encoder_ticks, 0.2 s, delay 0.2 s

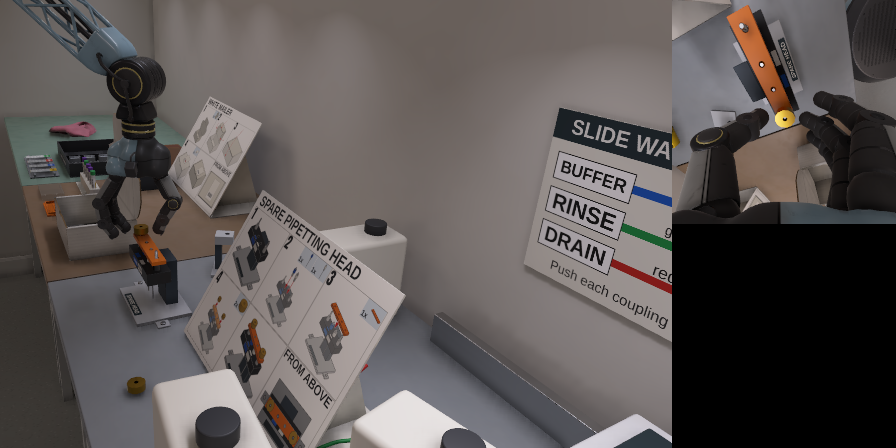R joints -38 41 -47 106 37 51 169, 695 39 154, -2 0 -100, -96 28 1, 41, tips 0 -33 176, 30 47 178, 0 31 178, -30 46 178. Torso joints 477. Camera 636 -1048 592, 38 85 -37, 92 -37 8
1613,2509,1512,3254,2474,2632,3969,41,0,-33,176,30,47,178,0,31,178,-30,46,178,477

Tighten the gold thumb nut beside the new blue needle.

1694,2459,1633,3256,2365,2591,3529,41,0,-34,176,30,46,178,0,32,178,-30,46,178,477
